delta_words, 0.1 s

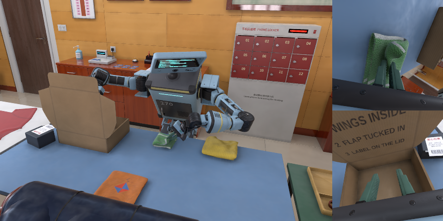R -467 560 1335, -24 64 -73, -95 0 31, 40. L 29 738 1226, -67 71 22, -67 -70 23, 8. Base. Camera 1536, 0 41 91, 100 -1 0

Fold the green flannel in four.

R right 0 L down 1 open 15 B500500500
